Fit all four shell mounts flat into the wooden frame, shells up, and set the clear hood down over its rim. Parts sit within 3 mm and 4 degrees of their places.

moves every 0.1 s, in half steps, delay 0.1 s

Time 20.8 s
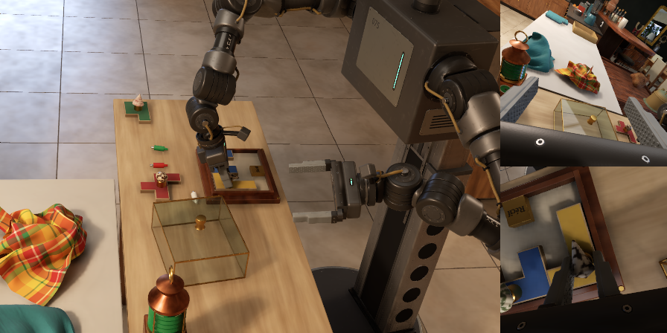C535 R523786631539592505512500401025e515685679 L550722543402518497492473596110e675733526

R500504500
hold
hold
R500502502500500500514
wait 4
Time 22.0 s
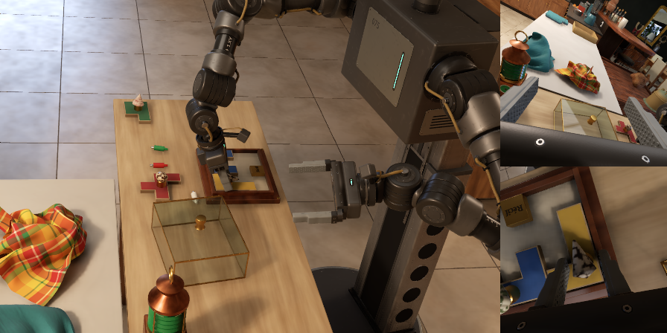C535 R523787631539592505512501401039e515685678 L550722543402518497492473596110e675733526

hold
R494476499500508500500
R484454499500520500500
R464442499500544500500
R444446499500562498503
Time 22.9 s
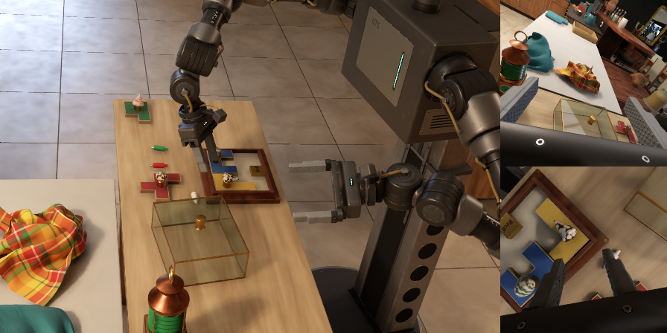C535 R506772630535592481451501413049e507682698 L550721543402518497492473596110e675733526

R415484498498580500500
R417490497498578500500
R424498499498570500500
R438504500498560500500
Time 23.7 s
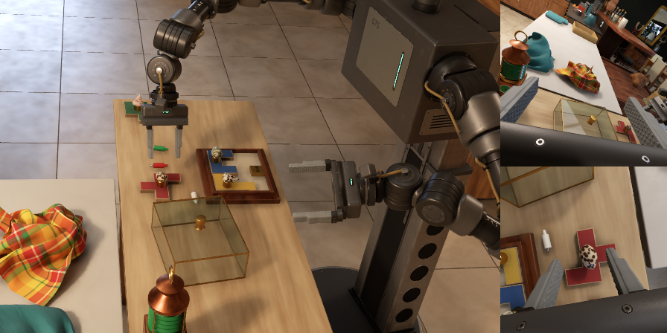C535 R481772629509591460402501480056e504689709 L550722543402518497492473596110e675733526

hold
hold
R500514500
R500532498
R501552494
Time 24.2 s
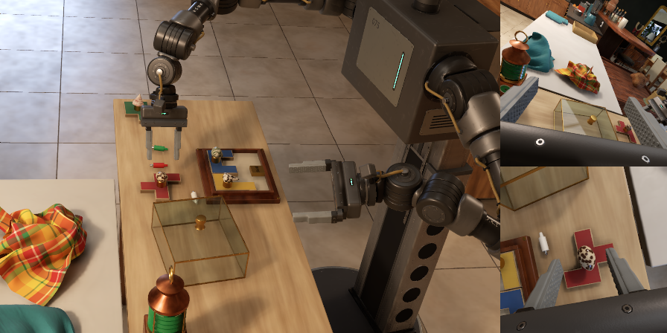C535 R481774629508591460402500481056e504691709 L551721543402518497492473596110e675733526

R501560492
R503558494
R504550496
R502538496
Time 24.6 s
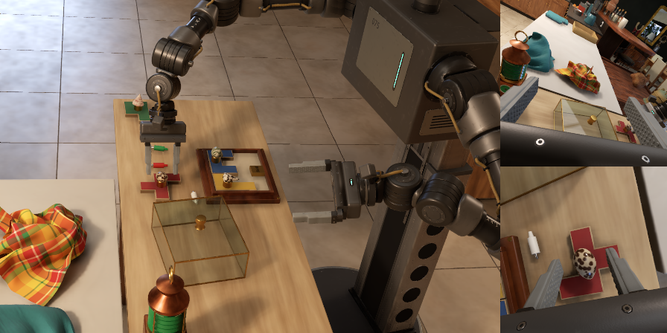C535 R481785628508591460402501481056e506699705 L550722543402518497492473596110e675733526

R500526498
R500514500
hold
hold
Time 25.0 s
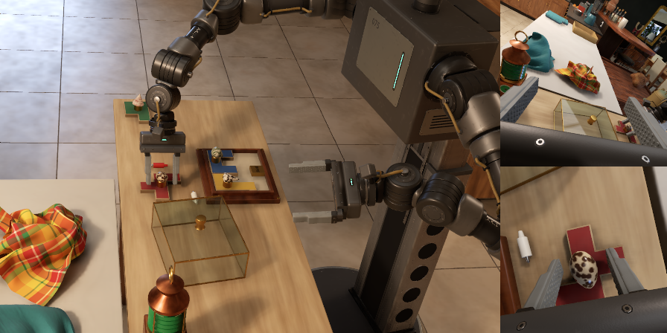C535 R481790627508591460402500481056e506701704 L550722543402518497492473596110e675733526

R500500500500500500460
R500500500500500500460
R500500500500500500460
R500498500500500500463
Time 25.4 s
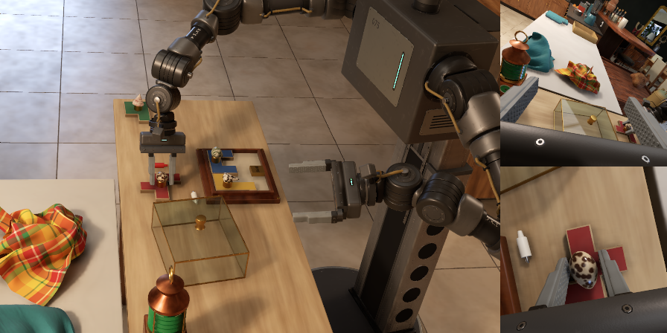C535 R481790627508591460402500481028e506701704 L550722543402518497492473596110e675733526

hold
hold
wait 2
R500474500
R504448502500504500500
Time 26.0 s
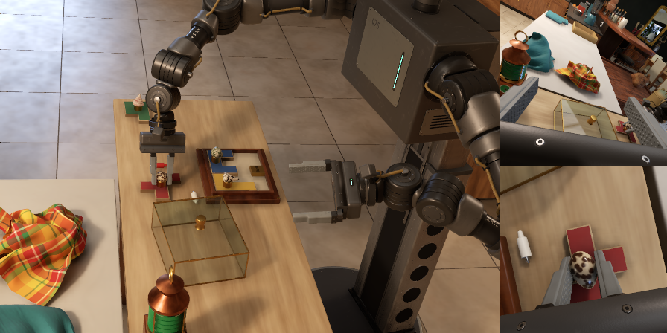C535 R481789627508591460402500481028e506700704 L550722543402518497492473596110e675733526

R523428506500524500500
R547426512500544500500
R566434516500560500500
R578450521500568500500e495480539
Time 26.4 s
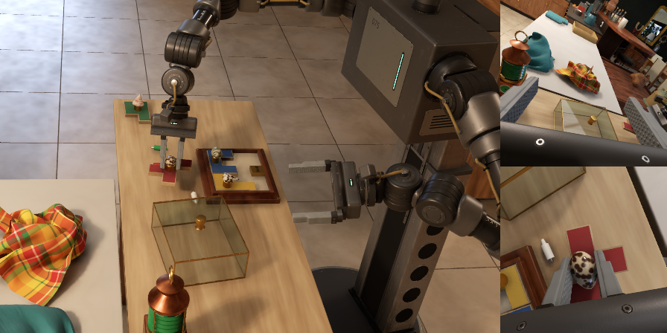C535 R489774629496591459400500508028e504693715 L550721543402518497492473596110e675733526

R584466523500570498500e499482514 Le500498500
R588474522500572498500
R591484524502574498500
R591484524502572500500e509470417
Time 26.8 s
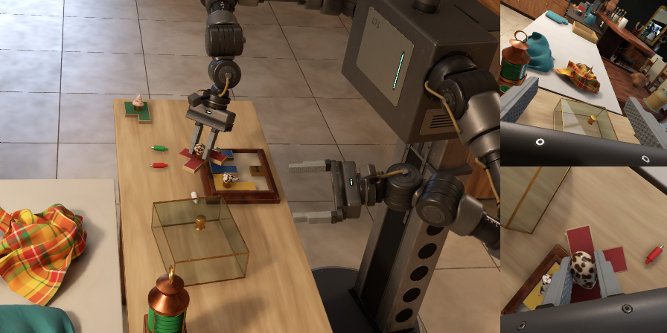C535 R507768634477591466417501556028e504690714 L550721543402518497492473596110e675732526

R589492524502570500500e522446390
R587498524502568498500e537422370 Le500500500
R585506525502570498500e559416350
R583514527502572500500e576422345
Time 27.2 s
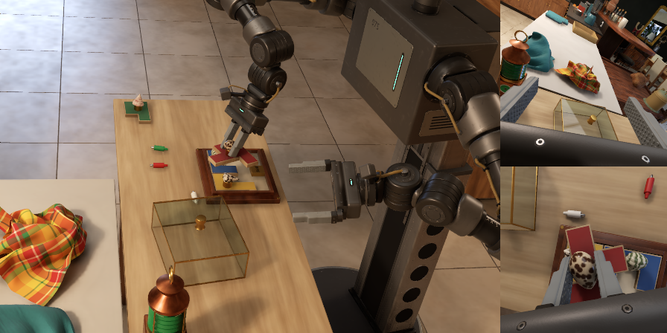C535 R525767639464591480454502589028e511676690 L550721543402518497492473596110e675732526

R560540525502556500500e571458375
R531560515502534500500e551502417 L500500502
R509566507502516500500e520532458
R500554504 L496500502
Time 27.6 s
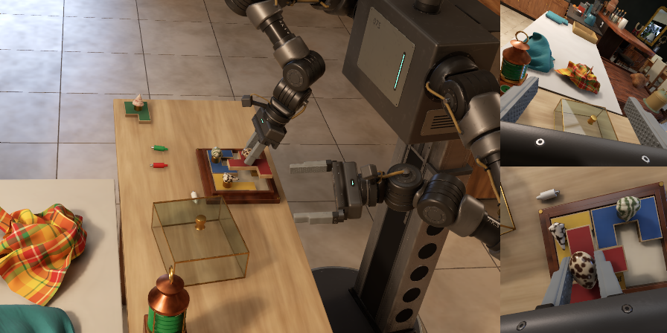C535 R533777642460591491480501598028e521674671 L551722543402518497492473596110e675732525

R500530502
R502512500
hold
hold
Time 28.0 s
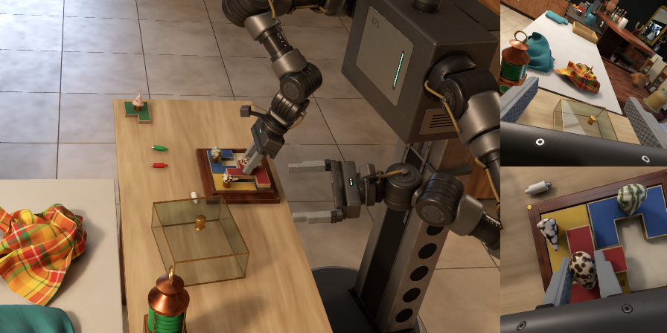C535 R533782642460591491480500598028e521678670 L551722543402518497492473596110e675732526

hold
R500500502
R502500502500500498500
R502502500
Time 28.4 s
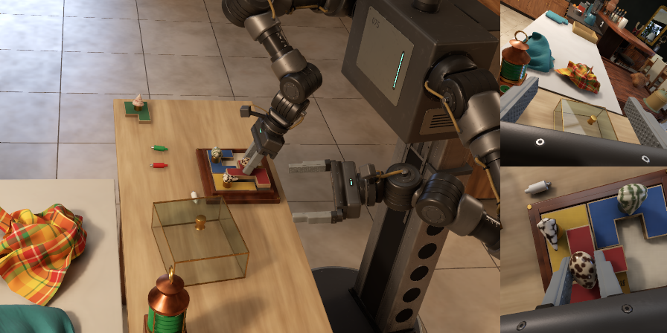C535 R533782643460591491480501598028e521678670 L550722543402518497492473596110e675732526

R502506500
R500508500
R500508500
R500508500
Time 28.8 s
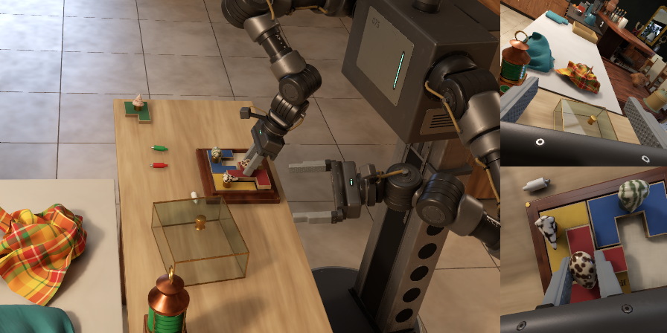C535 R533783642461592492480501598028e521680670 L550722543402518497492473596110e675732526

R500508500
R500510500
R500510500
R500508500
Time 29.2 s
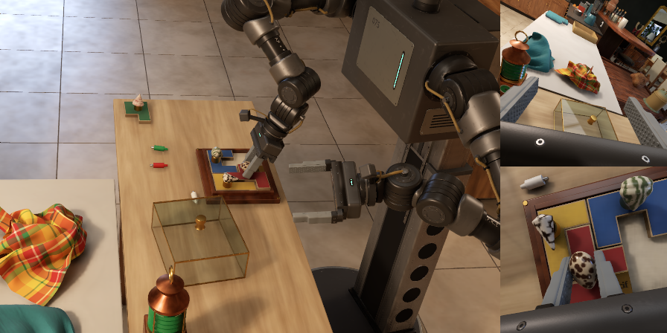C535 R533785642461592491480501598028e521682670 L550722543402518497492473596110e675732526

R500504502
R500504502
hold
R500500500
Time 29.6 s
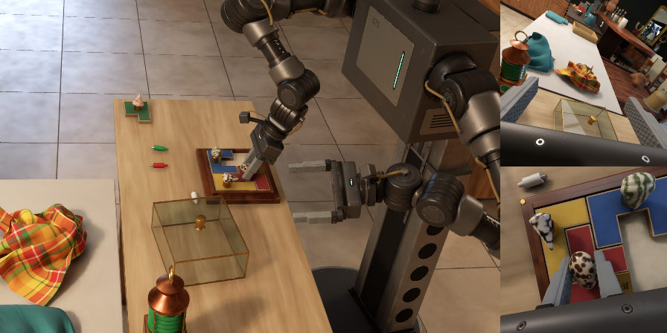C535 R533786642461592491480501598028e521682670 L550722543402518497492473596110e675732526

hold
hold
R500500500500500500514
hold
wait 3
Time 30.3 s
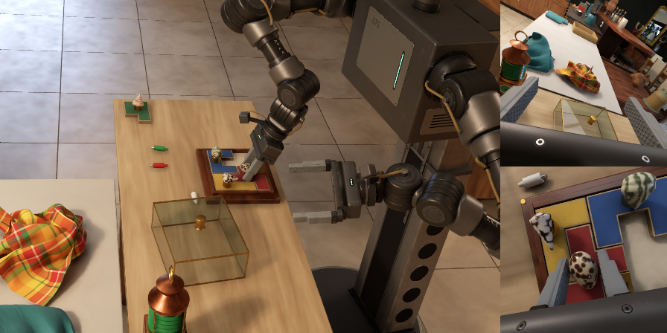C535 R533786642461592491480501598042e521682670 L550722543402518497492473596110e675732526

hold
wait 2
R500472500
R496444504
R478426522500494500500
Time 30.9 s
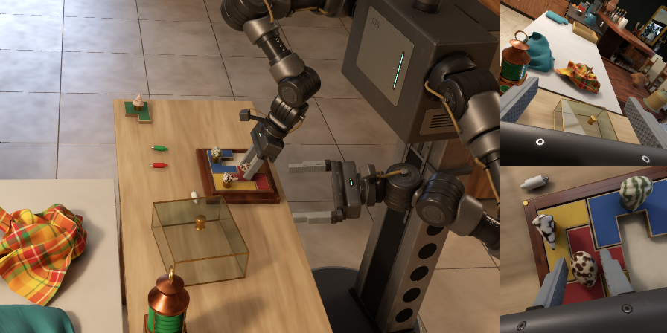C535 R533781643461591491480501598042e521677671 L550722543402518497492473596110e675732526

R458428544500486500500
R433444564500480500500e450444617
R419466580500478500500e447466643
R413480586500478500500
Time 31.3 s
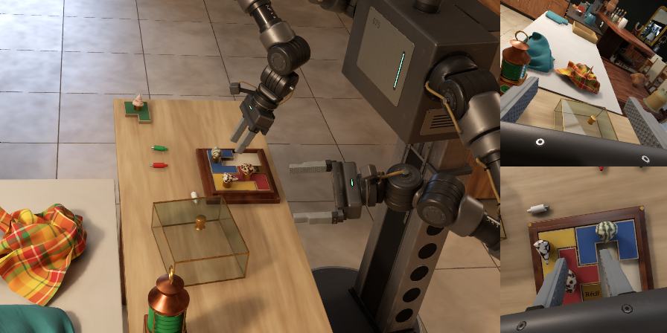C535 R521769654462591487468500595042e511666693 L551722543402518497492473596110e675733526

R411484586500480500504
R411488586500480498500
R412490588500478500510
R414494588500478500500e511514670
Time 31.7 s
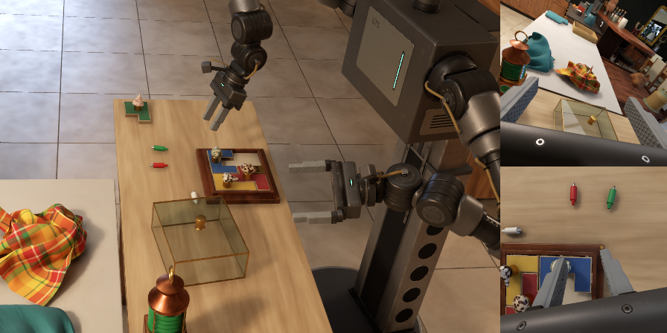C535 R502766672465592481455501589052e505668731 L550722543402518497492473596110e675732526

R412496588500478500505
R411496586500478500500 L500500500
R412498588500478500504e538540627
R411502586500478502500
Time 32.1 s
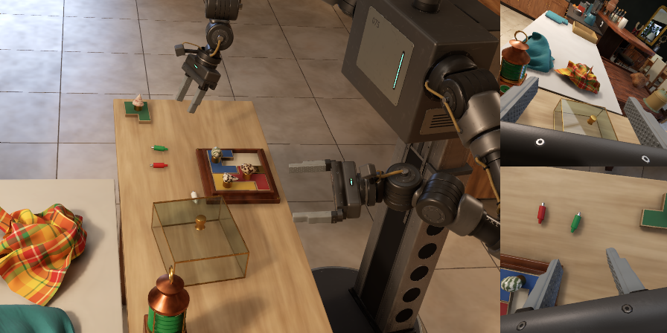C535 R484766690468592476442501581061e511673761 L550722543402518497492473596110e675733526

R413506586502478502500
R409506584502476502500
R413510582500478500500
R420516575500480500500
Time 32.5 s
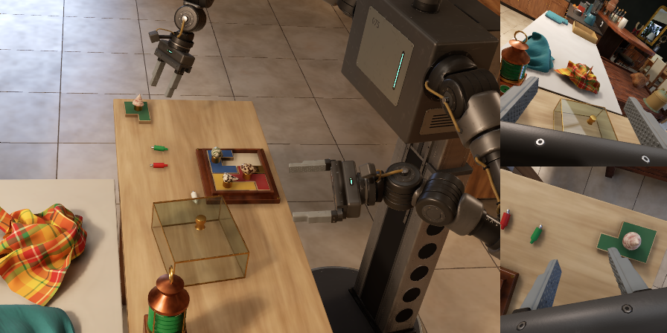C535 R465767707472592472430500571061e517678773 L550721543402518497492473596110e675732526

R433518564500482502500
R452522544500486502500
R470524527500490500500
R485516509
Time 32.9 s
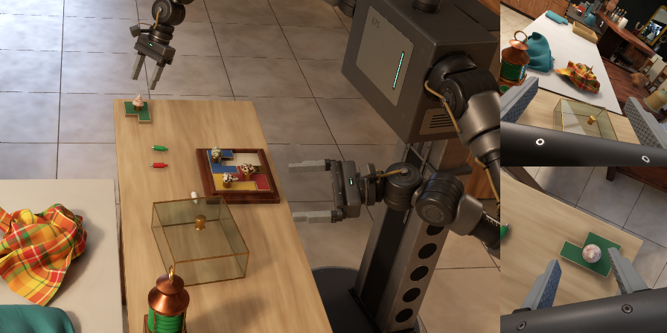C535 R455772717475592469423501563061e516681773 L550721543402518497492473596110e675732526

hold
hold
hold
hold
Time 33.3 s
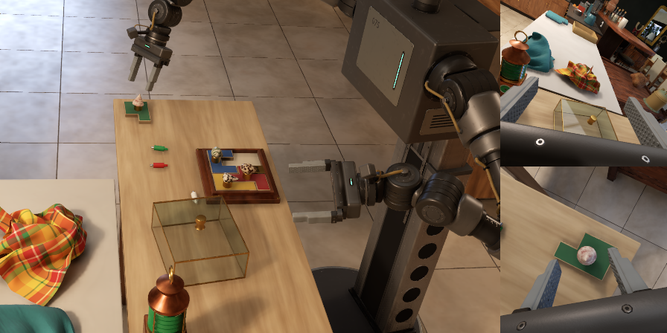C535 R454773717475592469422501563061e516682773 L550721543402518497492473596110e675732526

R500514498
R498532496
R495550494
R495560494 L500500500
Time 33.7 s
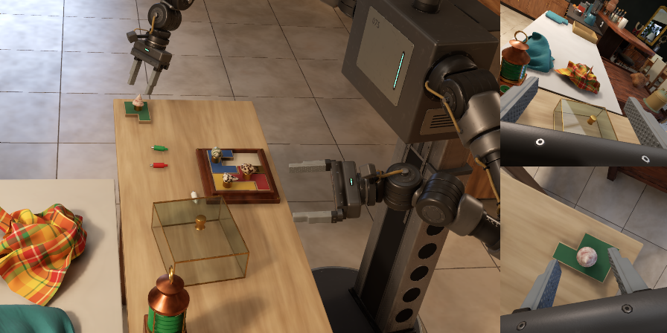C535 R454778717475592469422501563061e515685771 L550721543402518497492473596110e675732526

R495558494
R497550494
R498536496
R500526498
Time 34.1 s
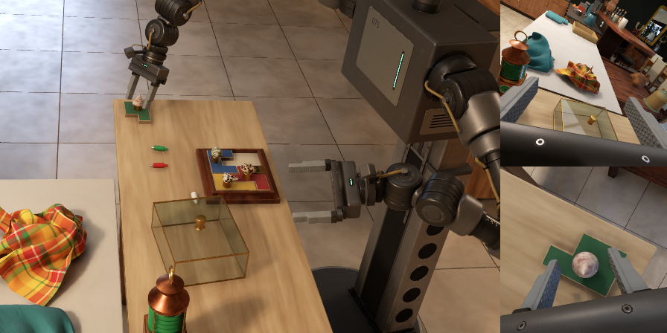C535 R453789716476592469422501563061e513691768 L550721543402518497492473596110e675732526

R500514500
hold
R500500500
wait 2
R500500500500500500460
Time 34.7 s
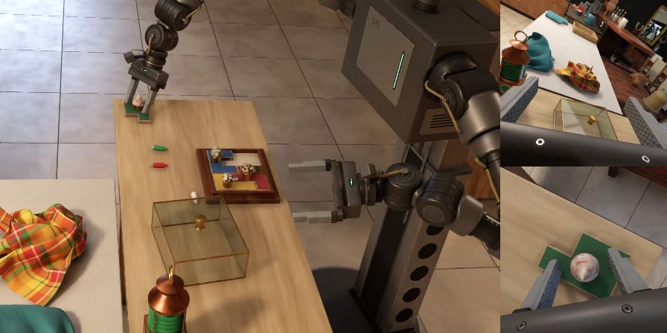C535 R453791715475592469422500563061e513692767 L550721543402518497492473596110e675732526

R500500500500500500460
R500500500500500500460
R500500500500500500460
R500498500500500500467
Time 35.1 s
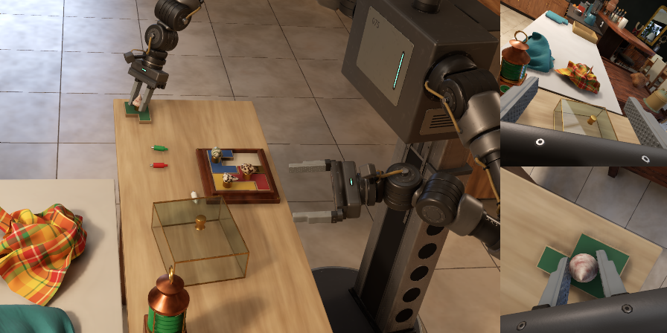C535 R453791715475592469422500563032e513692767 L550721543402518497492473596110e675732526

hold
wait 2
R504476498500504500500
R511450493500510500500
R534434477500524500500
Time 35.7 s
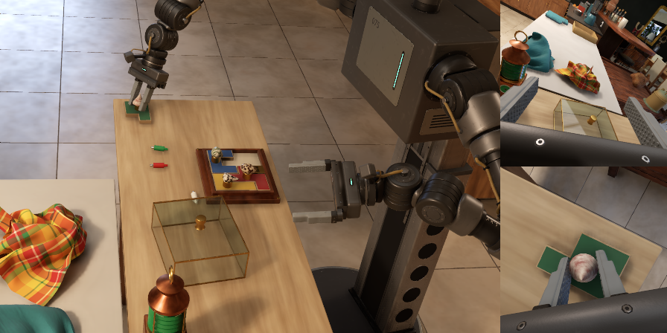C535 R453788715475592469423500564032e514690769 L550722543402518497492473596110e675732526

R561434460502540500500
R578442447502548500500e500464498
R585454442500552500500e490466479
R589466438500552500500
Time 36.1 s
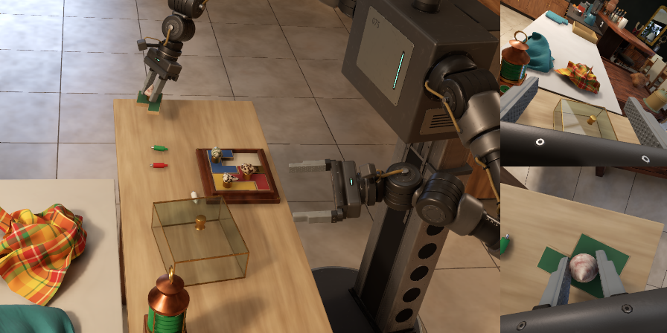C535 R466775707467592478444500583032e514682770 L551721543402518497492473596110e675733526

R591472438500552498500
R593478437500552498500
R595482437502554500500 L500500500
R597484437502554500500e462462341
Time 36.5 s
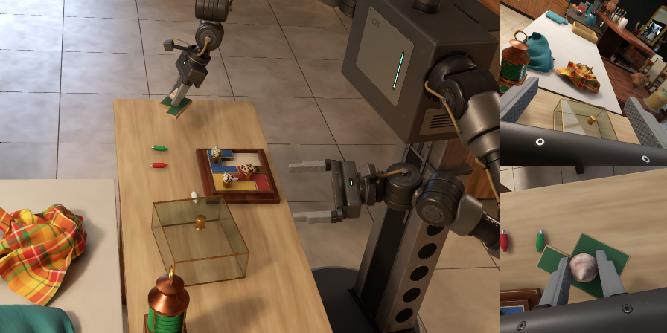C535 R484770695461592491478501598032e507677752 L550721543402518497492473596110e675732526

R596486433502554500500e477436309
R597490435502554500500e499426291
R599492439502554500500e524432293
R599496441502554498500e541454312
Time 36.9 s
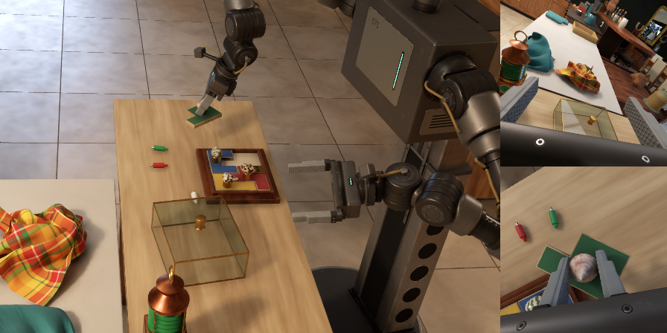C535 R504767682460592506516501599032e507665712 L550722543402518497492473596110e675733526

R599502441500556498500e557466326
R597512441500558498500e566480341
R591522444500556500500
R563546460500540500500
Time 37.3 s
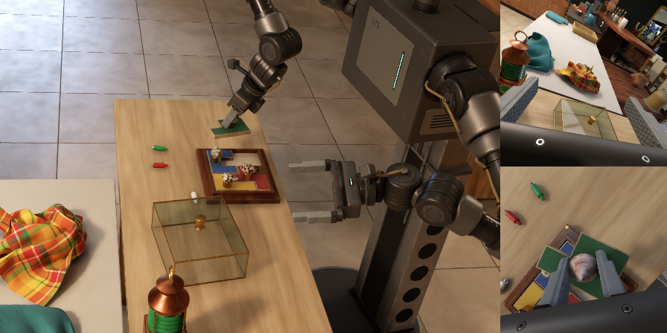C535 R524768670466592521553500585032e519661680 L550722543402518497492473596110e675733526

R532566481500522498500
R510566497500510498500
R502550502
R500526500
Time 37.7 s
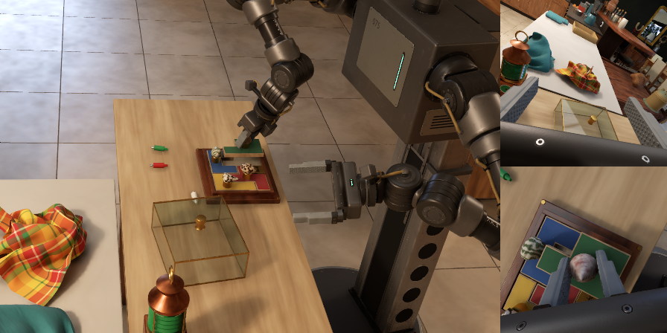C535 R531780666470592526565500576032e520673673 L550722543402518497492473596110e675732526

hold
hold
hold
hold
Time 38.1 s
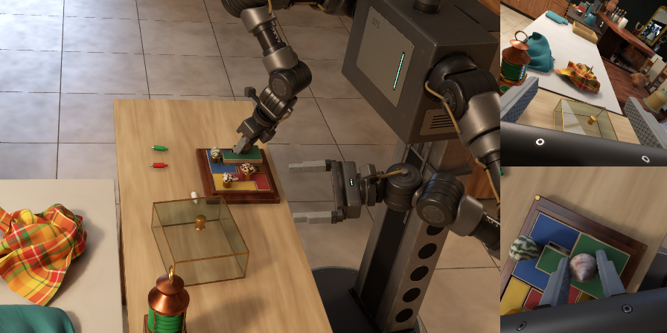C535 R531782666470592526565500576032e520674673 L551722543402518497492473596110e675733526

R500502502
R500504502
R500506502
R500506502
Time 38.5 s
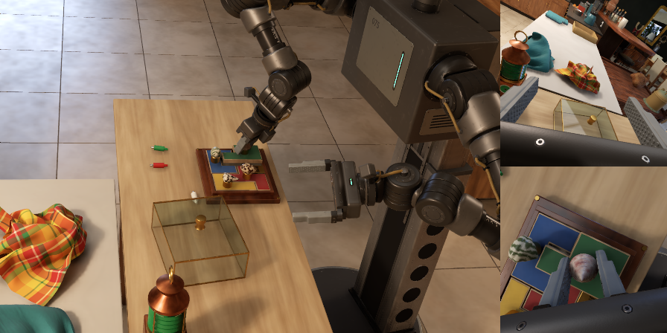C535 R531783666470592526565500576032e520675673 L550722543402518497492473596110e675733526

R500506502
R500508500
R502510500
R502510500
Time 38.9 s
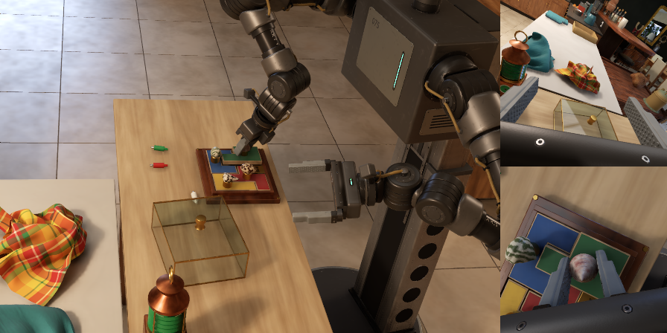C535 R531784666470592526565500576032e519676673 L550722543402518497492473596110e675733526

R500510500
R500508500
R500506500
R500506500
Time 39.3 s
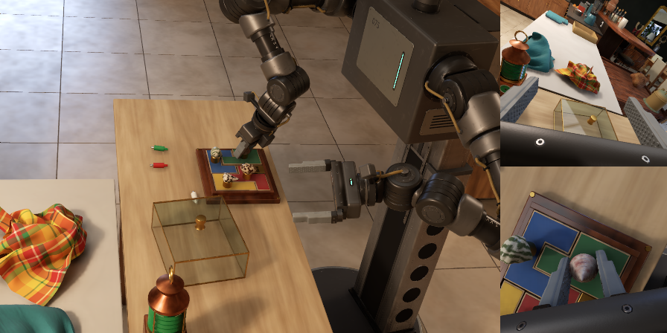C535 R531786666470592526565500576032e519678673 L550722543402518497492473596110e675732526

hold
hold
R500500502
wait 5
R500500500500500500514
hold
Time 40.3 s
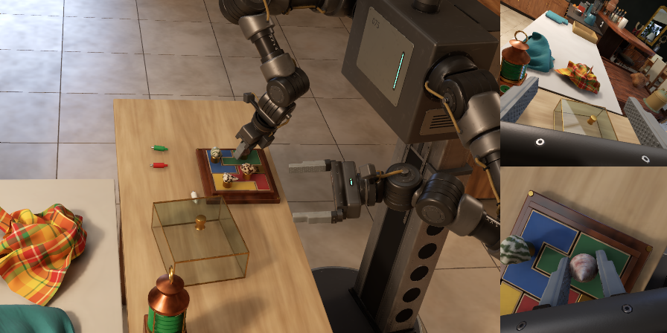C535 R531787666470592526565500576032e519679673 L550722543402518497492473596110e675733526

hold
hold
hold
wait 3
R500476502 L483504516495504488500
